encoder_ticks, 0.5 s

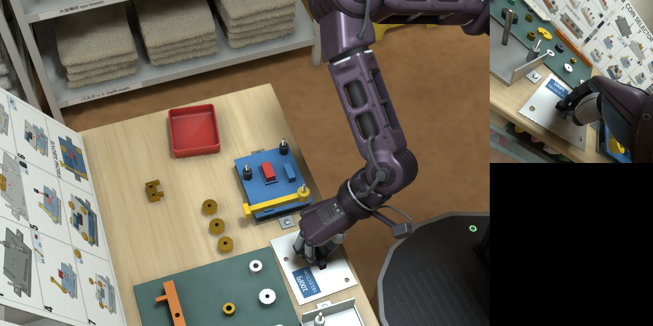R joints 112 9 -123 112 57 -68 118, 488 41 868, 7 0 -100, 100 -4 7, 7, tips 13 29 105, 21 47 106, 5 49 105, -9 36 47, -19 35 43. Torso joints 570. Base. Camera 766 552 1923, -18 -56 -81, -94 34 -3
3321,2150,645,3328,2691,1271,3393,7,13,29,105,21,47,106,5,49,105,-9,36,47,-19,35,43,570,0,0,2048

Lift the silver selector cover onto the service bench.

3321,2150,645,3328,2691,1271,3394,36,13,13,104,21,64,105,5,63,105,-9,35,50,-18,34,45,570,0,0,2048
